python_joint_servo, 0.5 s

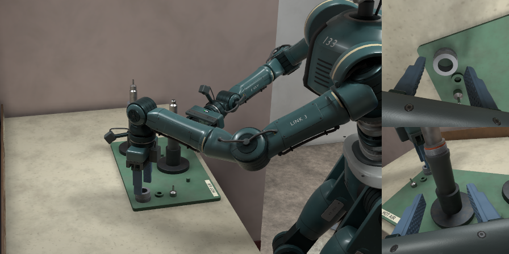R joints 26 52 -58 109 -125 4 -6, 481 -96 93, 63 74 -24, 76 -64 0, 62. L joints 59 10 -48 57 -136 98 15, 583 125 56, 0 0 -100, -28 -96 0, 58. Torso joints 412. Base. Camera 446 1577 895, 1 -91 -42, -100 -2 2
right.servo_j([0.455, 0.910, -1.021, 1.897, -2.188, 0.062, -0.097])
right.gripper.move(0.062)
left.servo_j([1.021, 0.176, -0.842, 0.988, -2.365, 1.702, 0.267])
left.gripper.move(0.058)
torso.move(0.412)
base.move(0.000, 0.000, 0.000)

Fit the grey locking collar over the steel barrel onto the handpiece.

right.servo_j([0.457, 0.911, -1.022, 1.897, -2.187, 0.062, -0.096])
left.servo_j([1.011, 0.169, -0.850, 0.961, -2.369, 1.674, 0.258])
left.gripper.move(0.050)
